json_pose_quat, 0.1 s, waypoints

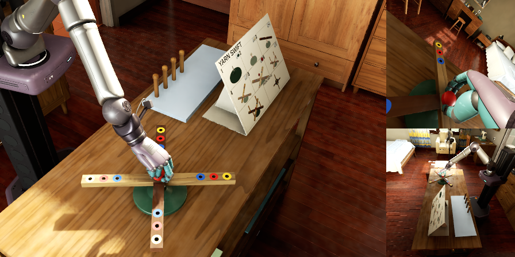R 636 -254 102, 0 1 -100, 97 -24 0, 27, tips 15 26 124, 25 67 126, 6 69 126, -10 41 58, -22 40 52. Camera 929 -912 979, -20 69 -69, 96 29 2
{"arm": {"position": [0.636, -0.254, 0.102], "rotation": [0.002, -0.786, -0.618, -0.002], "gripper": 0.027, "thumb": [0.015, 0.026, 0.124], "index": [0.025, 0.067, 0.126], "middle": [0.006, 0.069, 0.126], "ring": [-0.010, 0.041, 0.058], "little": [-0.022, 0.040, 0.052]}}

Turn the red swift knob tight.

{"arm": {"position": [0.636, -0.254, 0.103], "rotation": [0.001, -0.916, -0.402, -0.001], "gripper": 0.013, "thumb": [0.018, 0.052, 0.115], "index": [0.022, 0.052, 0.121], "middle": [0.006, 0.054, 0.120], "ring": [-0.010, 0.042, 0.057], "little": [-0.021, 0.041, 0.052]}}
